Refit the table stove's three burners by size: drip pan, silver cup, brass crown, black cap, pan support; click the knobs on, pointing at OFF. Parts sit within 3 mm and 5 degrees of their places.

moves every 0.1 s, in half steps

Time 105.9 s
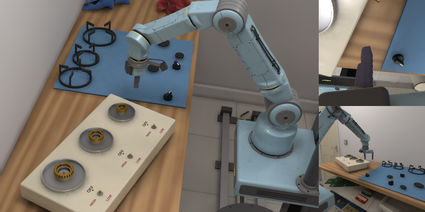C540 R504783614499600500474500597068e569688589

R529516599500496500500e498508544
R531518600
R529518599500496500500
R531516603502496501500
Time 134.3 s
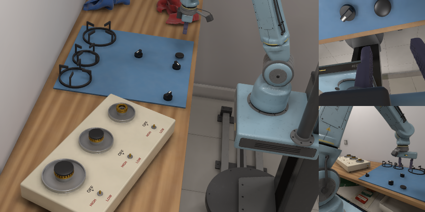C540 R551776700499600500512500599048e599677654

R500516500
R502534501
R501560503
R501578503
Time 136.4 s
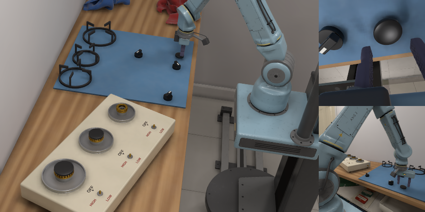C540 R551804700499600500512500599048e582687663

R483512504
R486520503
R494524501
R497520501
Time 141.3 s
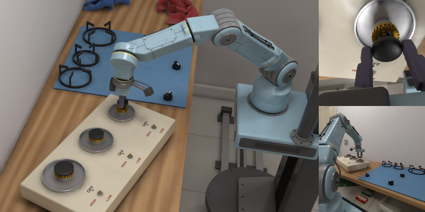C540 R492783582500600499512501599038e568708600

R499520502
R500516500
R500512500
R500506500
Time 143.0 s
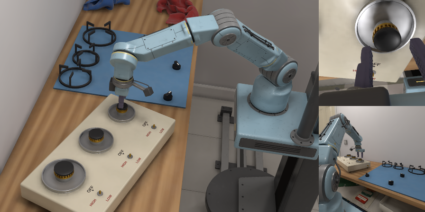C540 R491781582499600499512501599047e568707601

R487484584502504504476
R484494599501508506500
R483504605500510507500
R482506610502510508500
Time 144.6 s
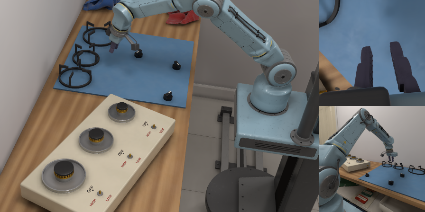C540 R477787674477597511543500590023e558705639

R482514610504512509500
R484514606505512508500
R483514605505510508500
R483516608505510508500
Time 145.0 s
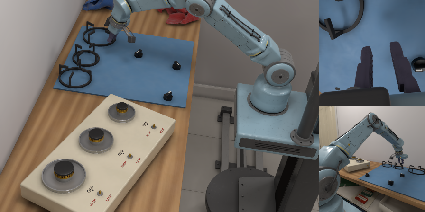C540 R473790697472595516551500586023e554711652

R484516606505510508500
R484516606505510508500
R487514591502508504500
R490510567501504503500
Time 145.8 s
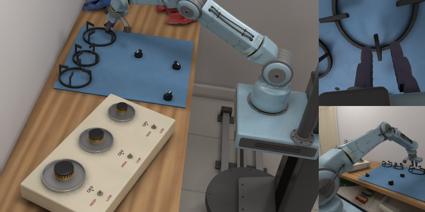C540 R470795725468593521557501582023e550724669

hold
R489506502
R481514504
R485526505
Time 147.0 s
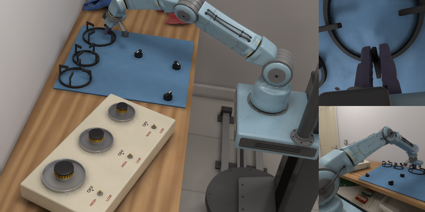C540 R468802727469593521557501582008e548730672

R500500500
hold
hold
hold
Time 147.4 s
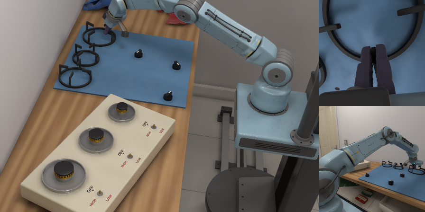C540 R468802727469593521557501582006e548730672

hold
R500496500
R500482500
R500460496500498500500
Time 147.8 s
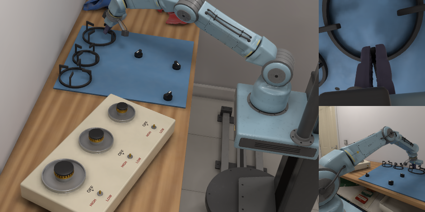C540 R468800727469593520557501582005e548730672

R501430484502496501500e510466480
R500410467502492501500
R501414443502490501500
R501426425502488501500
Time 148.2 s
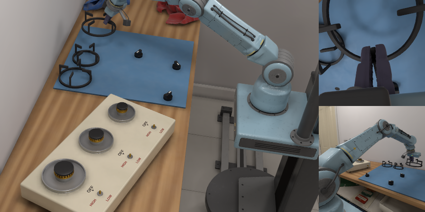C540 R468783718468593519552500586005e551720666

R500440407502486501500
R500450400500484500500
R501462398500484500500
R501470398499484502500
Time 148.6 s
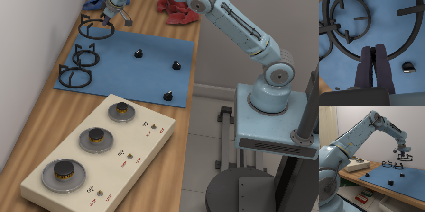C540 R468773696466593515541500591005e556709654

R501474394501482503500
R501476391502482501500
R500482393500484500500
R499484390500482500500
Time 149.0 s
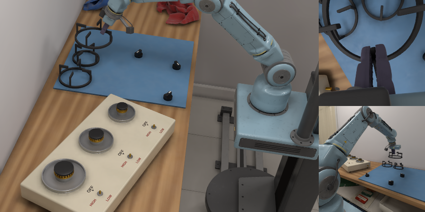C540 R468769673464593511529500596005e561702643

R502486390500482500500
R502488390500482500500e516486449
R501490391499480502500e515490450
R501492391501480503500e515492455
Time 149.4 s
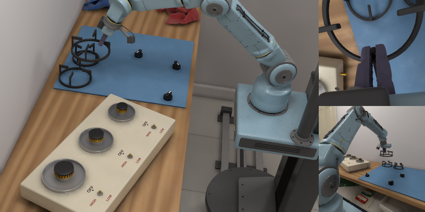C540 R468767649463593505515501599005e564699632

R502494390501482503500
R502494390500482500500
R502496390500482500500
R501496391499482502500
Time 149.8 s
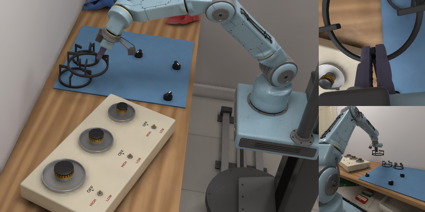C540 R468766625462593500501500600005e567699623

R501498391499482502500
R501498391501482503500
R501500391502482501500
R501500391500484500500
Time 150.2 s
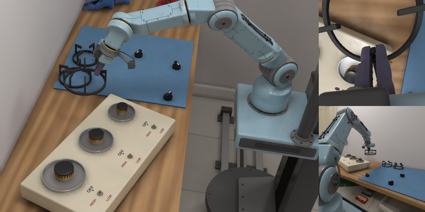C540 R468766601463593496488500599005e567702614

R501500391499484502500
R502500392499484502500
R504500391499484502500
R501502391499486502500
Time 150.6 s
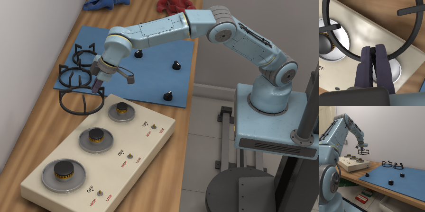C540 R468767577463592491476500597005e565708605

R501502394499488502500
R501500398500488500500
R500500422
R501500446499496502500
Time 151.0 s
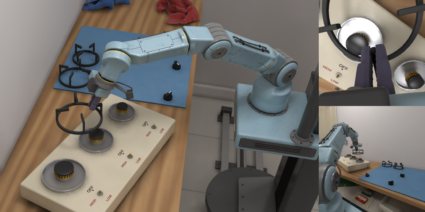C540 R468768558464593489470500595005e562719596

R501498472
hold
hold
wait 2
B500501500
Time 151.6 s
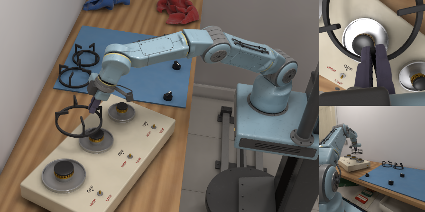C540 R468768555464592488469500595005e561721595

B500508500
B500521500
B500536500
B500548500
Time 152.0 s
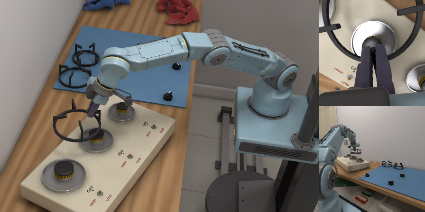C540 R467767548464592488469500595005e560721586

B500554501
B500557501
B500555500
B500547500
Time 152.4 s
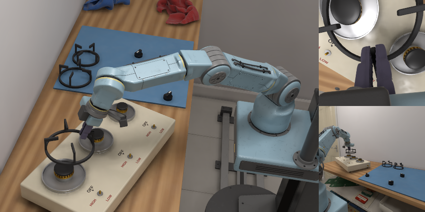C540 R465768523464593488469500595005e558721562

B500538500
B500524500
B500509500
hold
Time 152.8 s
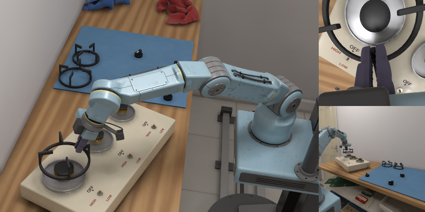C540 R463768511464593488469500595005e556721551

hold
hold
hold
hold
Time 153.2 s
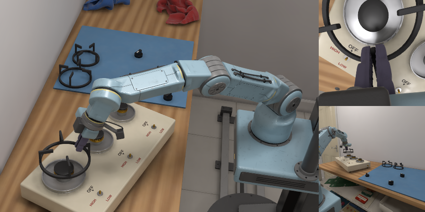C540 R463767512464592488469500595005e556721551

R498516499
R498534496
R498546496
R499542497
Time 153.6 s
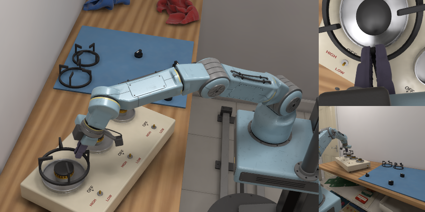C540 R463775511464592488469500595005e556722551

R500526500
R500508500
hold
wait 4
R501496503
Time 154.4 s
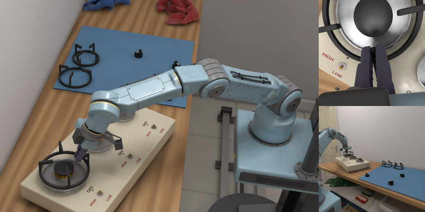C540 R463778511464592488469500595005e556723550

hold
hold
hold
R498510499
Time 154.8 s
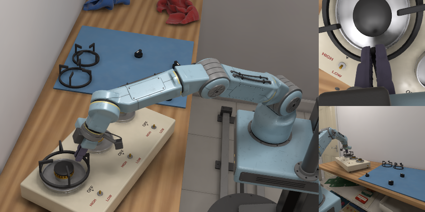C540 R463777512464592488469500595005e556722550

R497522498499502502500
R497528498
R500526500500502500507
R500522500
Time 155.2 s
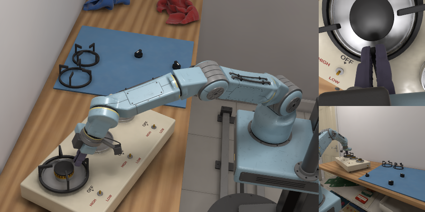C540 R462783511464592488470500595006e555724550

R500516500
hold
hold
hold
R500504500501500498511
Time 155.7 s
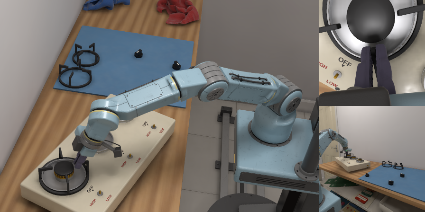C540 R462785511463592488470500595006e555725549

hold
hold
hold
R501496498
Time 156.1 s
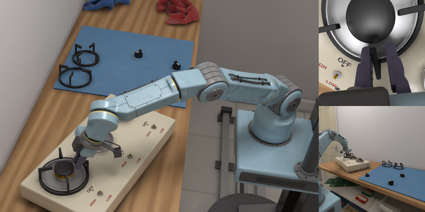C540 R462785511464593489470500595017e555725549

R500494496
R502482494
R501468498
R501460517
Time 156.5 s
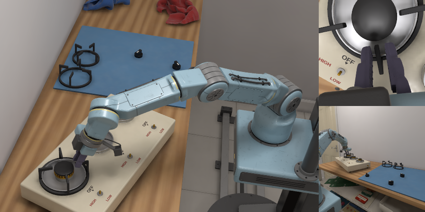C540 R462782511464593489470500595017e555725549

R498462548500502500500
R494470577500506500506
R492486597499508497500
R493500604499508497500
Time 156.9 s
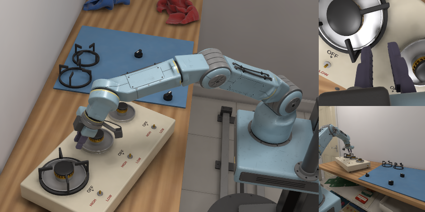C540 R462776526464593490474500596023e556716557

R491508606501510498500
R493510604502512497500
R493512604500512496500
R492514609499512497500
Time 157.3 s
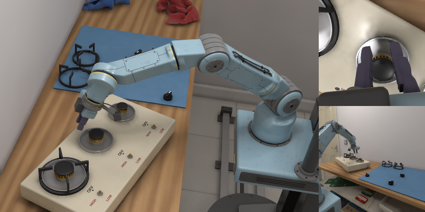C540 R460778549465594493482500598023e556710567

R493512607501512498500
R493514604502512497500
R492516609500512496500
R492518609500512496500
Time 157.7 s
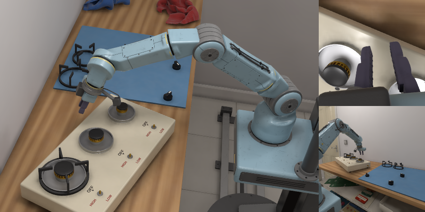C540 R459781572467594496491501600023e554708578

R491518606501512498500
R494518603501514498500e485508538
R493518604500514496500e484514540
R493518604500512496500e481516548
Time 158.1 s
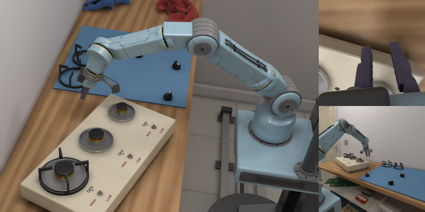C540 R457785595469595500500500600023e550710587

R491518606499512497500e481518552
R493518607499512497500
R493522607499512497500
R493520607499512497500
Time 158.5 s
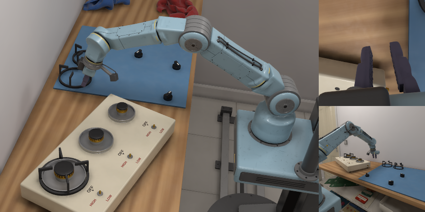C540 R456789618472596502509501600023e546715599

R493520607501510498500
R493520604501510498500
R493520600499508497500
R493516586499506497500
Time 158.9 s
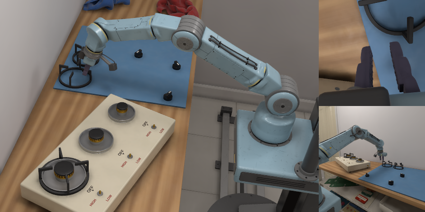C540 R454793641474596504516501599023e542723612

R496512566500504500500
R497508541
R499502516
hold
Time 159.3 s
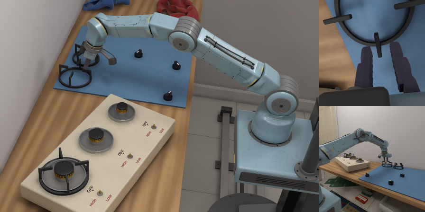C540 R454795651474596504518501598023e541728619

hold
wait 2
R498500499
R498502499
hold
